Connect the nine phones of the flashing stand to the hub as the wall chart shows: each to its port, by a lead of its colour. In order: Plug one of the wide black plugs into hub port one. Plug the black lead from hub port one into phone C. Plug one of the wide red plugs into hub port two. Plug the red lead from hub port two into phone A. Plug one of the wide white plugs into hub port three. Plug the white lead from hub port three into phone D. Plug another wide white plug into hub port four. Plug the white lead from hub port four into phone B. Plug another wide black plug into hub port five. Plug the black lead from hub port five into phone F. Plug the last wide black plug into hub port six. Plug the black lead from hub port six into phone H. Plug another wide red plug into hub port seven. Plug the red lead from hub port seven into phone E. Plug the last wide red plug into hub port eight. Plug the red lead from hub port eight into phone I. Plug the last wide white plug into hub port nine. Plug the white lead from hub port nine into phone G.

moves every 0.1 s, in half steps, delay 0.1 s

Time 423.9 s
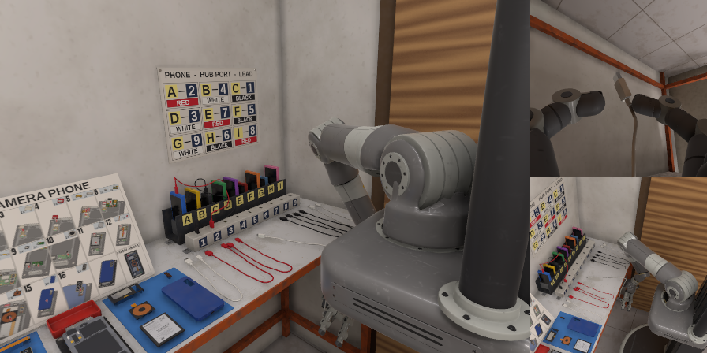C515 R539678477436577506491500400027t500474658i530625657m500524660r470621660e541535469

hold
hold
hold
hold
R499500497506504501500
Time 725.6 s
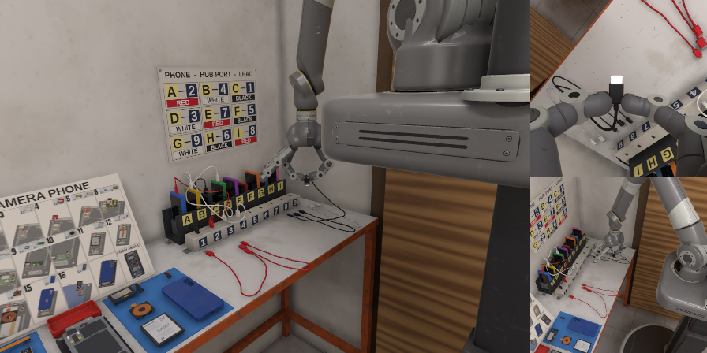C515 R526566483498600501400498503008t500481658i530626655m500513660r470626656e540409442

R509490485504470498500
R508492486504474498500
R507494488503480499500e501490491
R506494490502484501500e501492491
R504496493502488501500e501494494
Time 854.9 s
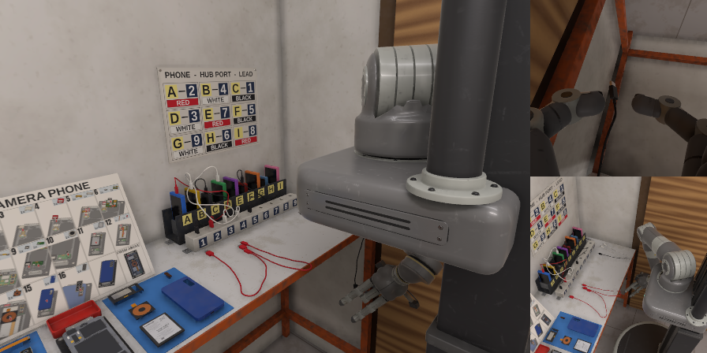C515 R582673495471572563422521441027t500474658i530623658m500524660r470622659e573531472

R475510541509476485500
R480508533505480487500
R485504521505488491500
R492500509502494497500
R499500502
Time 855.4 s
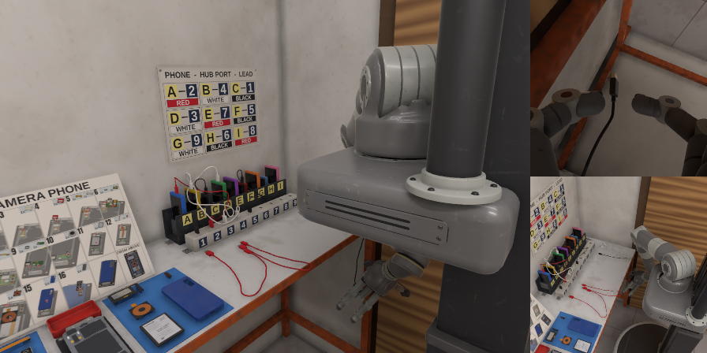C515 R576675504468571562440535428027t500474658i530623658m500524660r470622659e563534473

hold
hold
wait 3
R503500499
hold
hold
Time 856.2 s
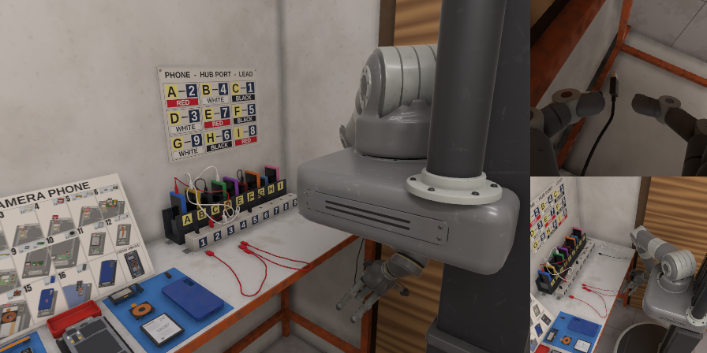C515 R576675505467572562440535428027t500474658i530623658m500524660r470622659e563534473

hold
R497504505499500497500
R493508512497500493500
R490510517493500491500
R488512521493500491500e476492504
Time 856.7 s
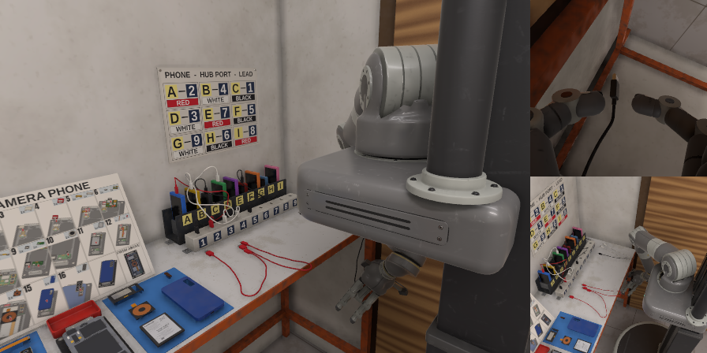C515 R575676506469574560441535427027t500474658i530623658m500524660r470622659e561534473

R490508517e489494503
R494504510497500498500e492496502
hold
R499498502
hold
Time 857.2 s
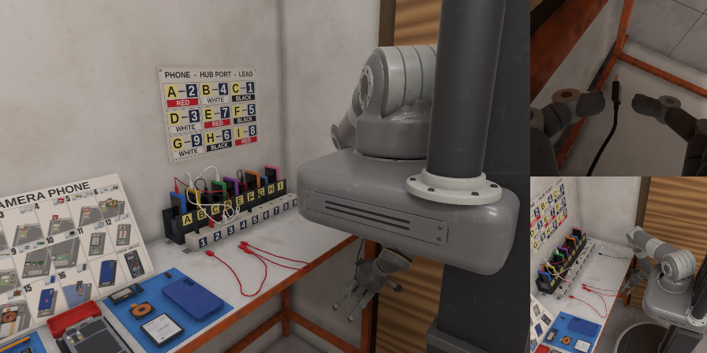C515 R574678509472577558443535426027t500474658i530623658m500524660r470622659e557533473

hold
Rt500504500i500501499m500496500r500503498
R500500500t500505500m500495500
Rm500495500
Rt500504500m500495500
Rt500503500i500502498m500495500
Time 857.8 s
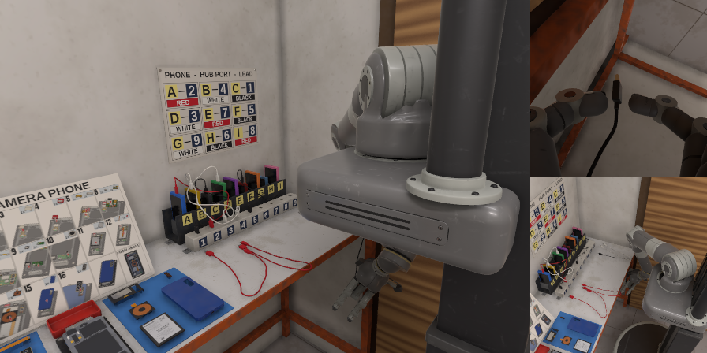C515 R574678509472577558443535426019t500478658i530623659m500520660r470624657e557533473

Rt500503500m500495500
Rt500503500m500495500
Rt500504500m500495500
Rt500504500m500495500
Rt500504500m500495500
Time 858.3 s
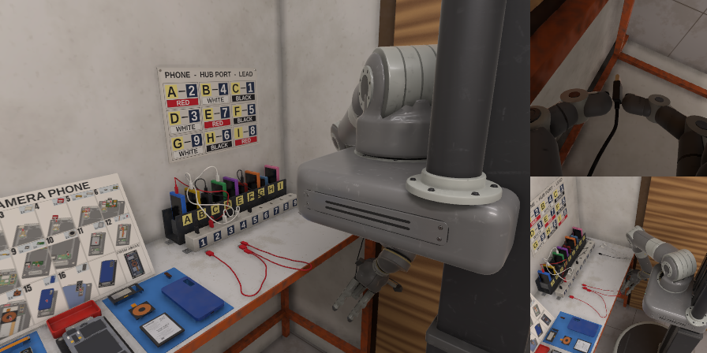C515 R574678509472577558443535426008t500481658i530622659m500513660r470625657e557533473

Rt500500499m500499499
Rt500504497i500501499m500492495r500497503
Rt500509494i500497502m500484489r500493506
Rt500513492i500493505m500479486r500493506
Rt500514492i500492506m500479486r500492506
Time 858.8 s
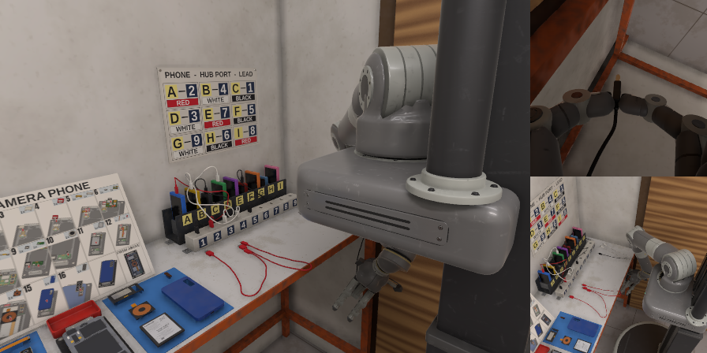C515 R574678509472577558443535426002t500484657i530620661m500510659r470622659e557533473

Rt500513493i500495504r500492506
Ri500498501m500479487r500492506
Rt500513493r500492505
Ri500499500r500492505
Ri500507495r500508494
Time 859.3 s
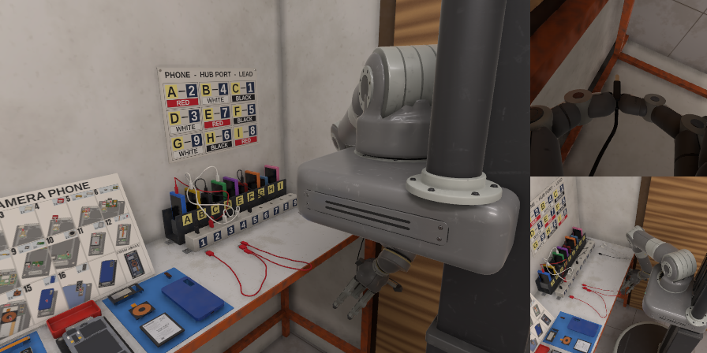C515 R574678509472577558443535426001t500485657i530609670m500509660r470611668e557533473

Ri500512491m500478486r500512491
Ri500512491r500512491
Ri500510492r500511491
Ri500508493r500507495
Rr500505496
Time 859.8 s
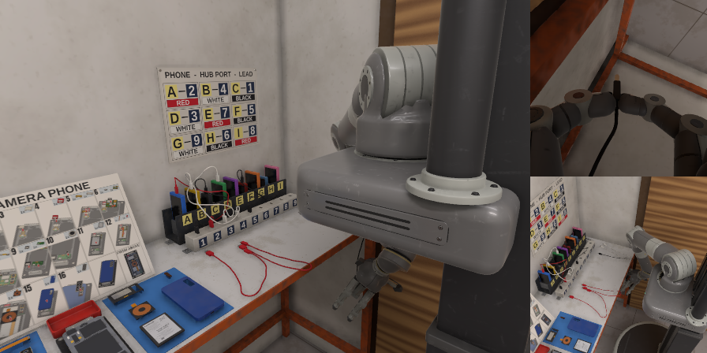C515 R574678509472577558443535426001t500485657i530621660m500509660r470620660e557533473

Ri500503497r500503498
hold
hold
hold
R502490497
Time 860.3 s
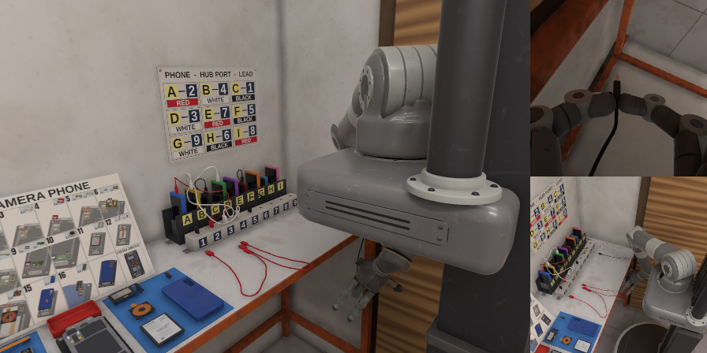C515 R574678509472577558443535426001t500485657i530624658m500509660r470625657e557533473

R506476494
R510462492
R512454488
R513450487
R513450487
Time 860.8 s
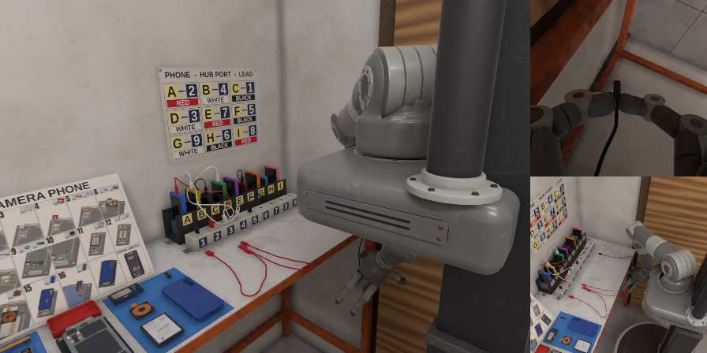C515 R576669507472577558443535426001t500485657i530624658m500509660r470624657e558526476

R513448487
R512448488
R512450488
R513450487
R513448487
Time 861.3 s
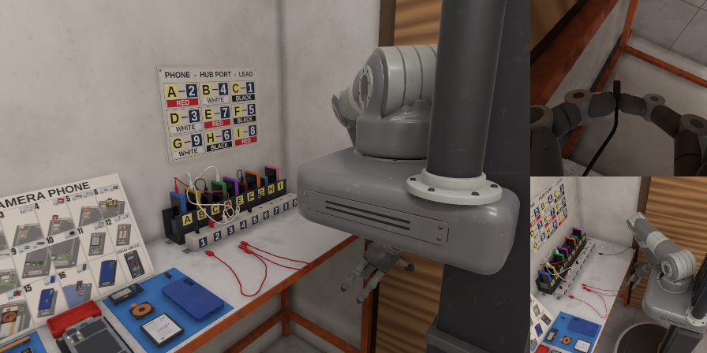C515 R579654503472577558443535426001t500485657i530624658m500509660r470624657e559513478

R512450488
R510462492
R507474492
R504486498
hold
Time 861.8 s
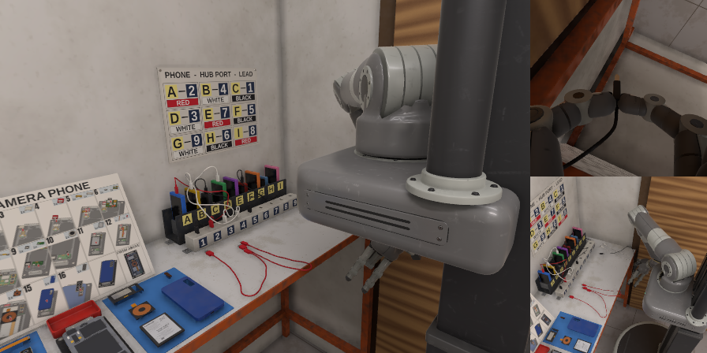C515 R582644500472577558443535426001t500485657i530624658m500509660r470624657e560503479

R500500500
hold
hold
hold
R499494502
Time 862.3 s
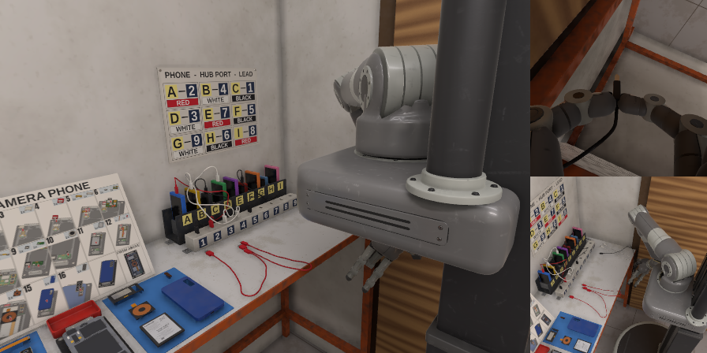C515 R582643500472577558443535426001t500485657i530624658m500509660r470624657e560503479

R500480500e503480499
R500466500e503464499
R500462500e500462500
R500468500e500468500
R500480500
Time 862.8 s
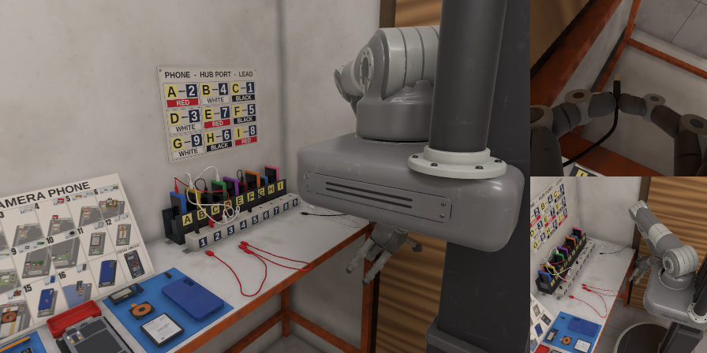C515 R582636501472577558443535426001t500485657i530624657m500509660r470624657e560496479

hold
hold
hold
hold
hold
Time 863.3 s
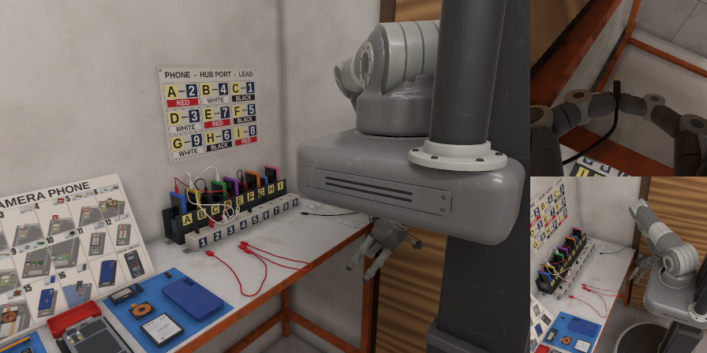C515 R582634501472577558443535426001t500485657i530624657m500509660r470624657e560494479

hold
hold
R500490500
R500476500
R500454500
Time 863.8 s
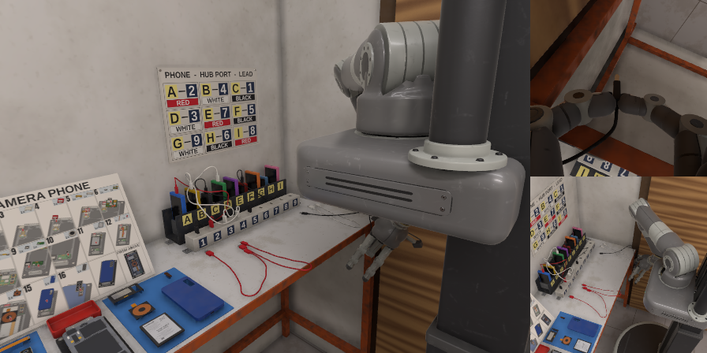C515 R582633501472577558443535426001t500485657i530624657m500509660r470624657e560493479

R498436499
R498424499
R500418500500502500500
R498424499498508503500
R497440498495512504500
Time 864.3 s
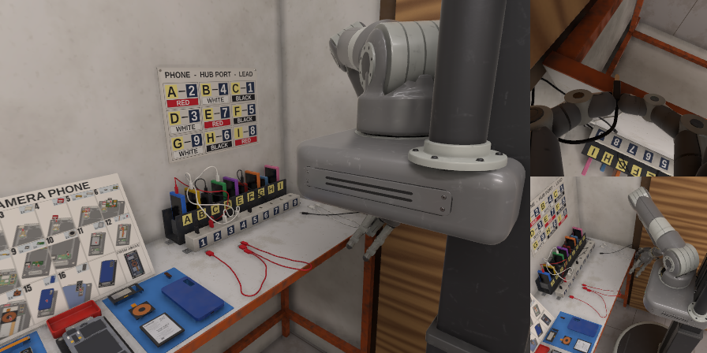C515 R582613500473577558441535427001t500485657i530624657m500509660r470624657e557476478

R494460494492518505500
R493474491490526508500
R492484490489530510500
R493490489489530510500
R493492489489532507500
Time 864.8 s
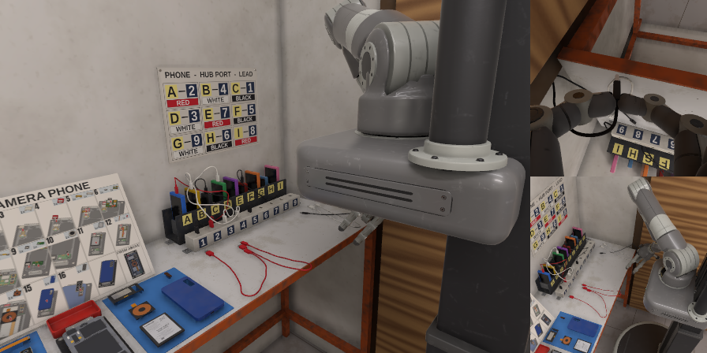C515 R580605498480580557424524440001t500485657i530624657m500509660r470624657e553462475

R492490490489532507500
R491490488490532508500
R493490489492534509500
R493490489493534508500
R493492489491534507500
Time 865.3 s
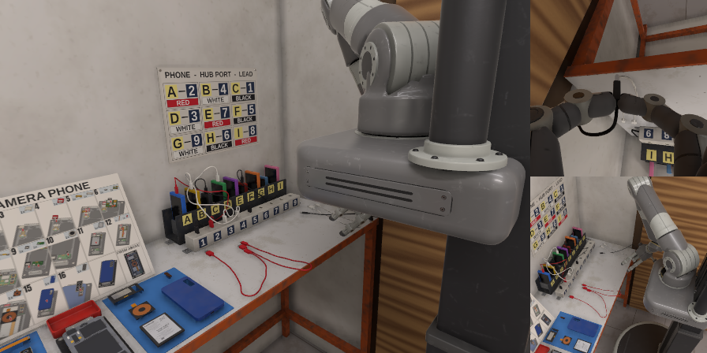C515 R579602495492584554407512466001t500485657i530624657m500509660r470624657e549454472

R492490490493534508500
R492490490493532508500
R493490489494534506500
R492490490496534507500
R492486490497532505500
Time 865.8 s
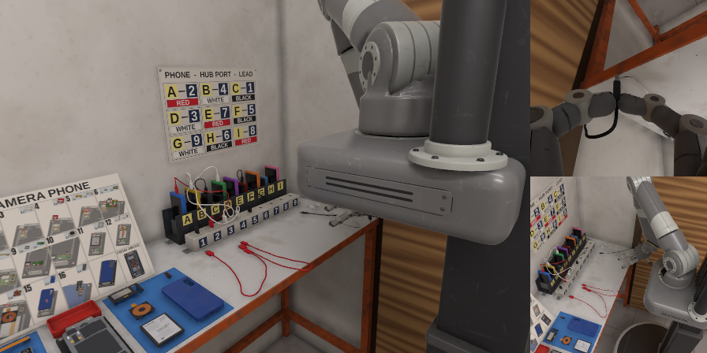C515 R577599492503587550400504498001t500485657i530624657m500509660r470624657e546446468

R493478489495528504500
R490462489491522504500
R489444491488516504500
R488426493486508503500
R487414495484500504500
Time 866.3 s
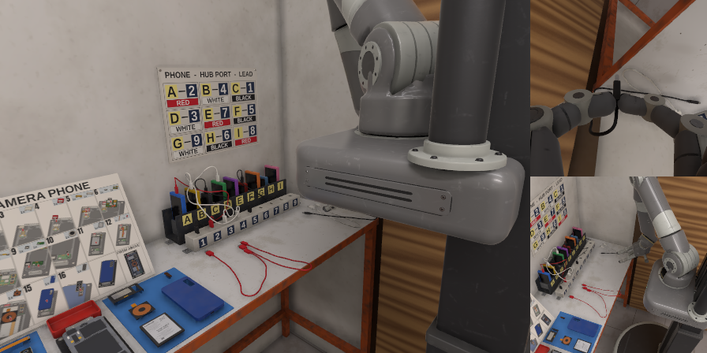C515 R574589489509590542402501520001t500485657i530624657m500509660r470624657e543433459

R489418496482498503500
R493426496485498502500
R492432498486498503500
R494440499487498502500
R498450499490498501500
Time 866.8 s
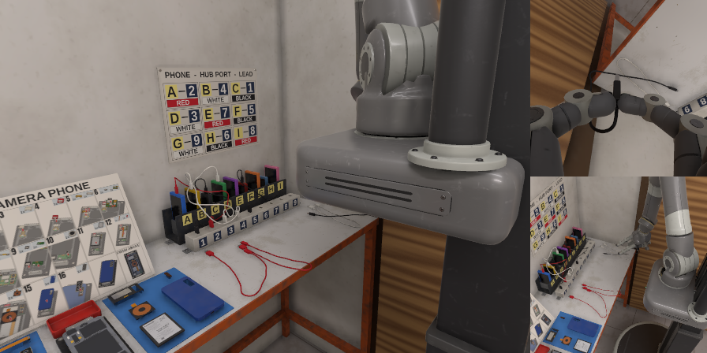C515 R571568487506595529402501519001t500485657i530625657m500509660r470624657e555411436

R496458500492498502500e560476454
R496460500492498502500e545482460
R496452500489498503500e530482455
R492430498489496503500e513476440
R488412500488496504500e498472433
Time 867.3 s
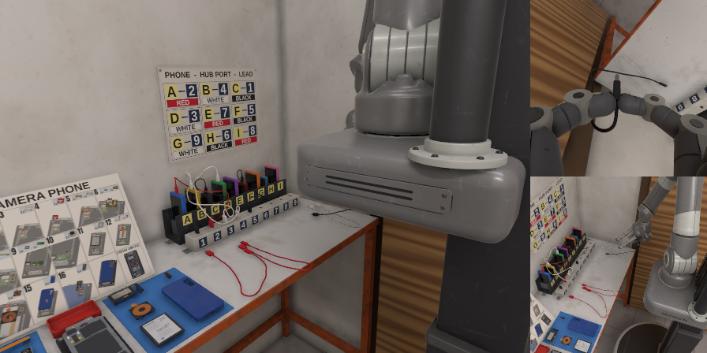C515 R570554486505598521401501517001t500485657i530625657m500509660r470624657e567404422

R487408502488496504500e486476438
R487412506489496503500e479482445
R489414510e475484452
R491414511497498501500
R491416511497496501500
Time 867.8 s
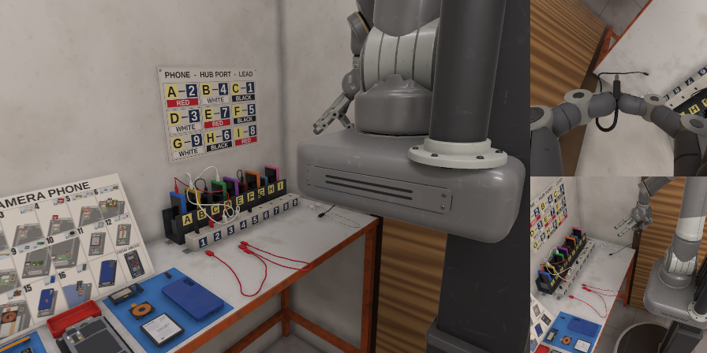C515 R566529487503599513401501514001t500485657i530625657m500509660r470624657e562397404

R493416512495496501500
R492416514
R489422514497496501500
R481434519498494499500
R472452527500492500500
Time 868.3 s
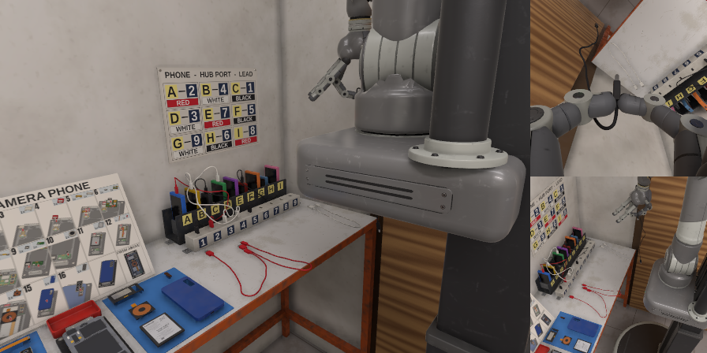C515 R563507490502599511401500510001t500485657i530625657m500509660r470624657e555395395

R458476538502490501500
R450496545504488500500
R442510549507486500500
R447516545509486501500
R469510524
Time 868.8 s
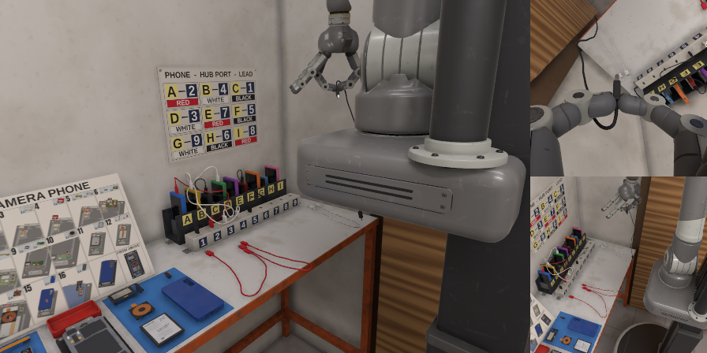C515 R550504502500599515400500499001t500485657i530625657m500509660r470624657e557395400

R492502505
hold
hold
hold
R474516520504494500500
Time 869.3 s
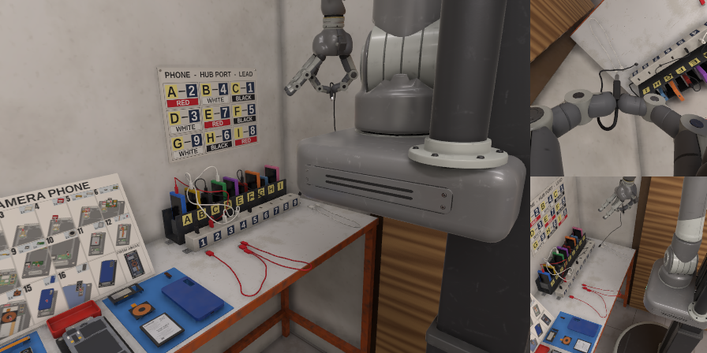C515 R548504504500599516400500497001t500485657i530625657m500509660r470624657e557396402

R448534536509488501500
R440552538512486500500
R443564529513488501500
R448576517516488505500e512516542
R450586514519488504500
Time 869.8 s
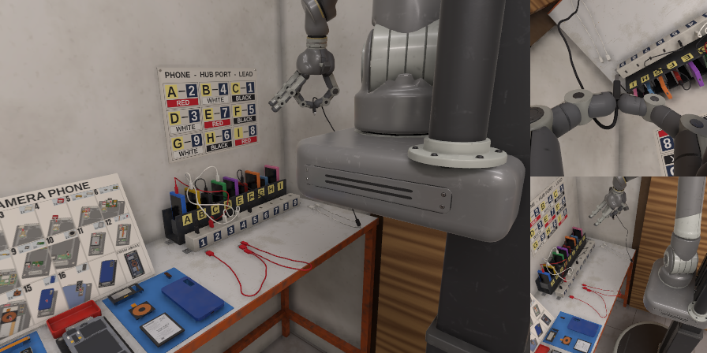C515 R534517512497597525401500487001t500485657i530625657m500509660r470624657e559399412

R451592515519490504500
R450590514517490503500
R452588511517488503500
R454584510516484505500
R457578509515480507500
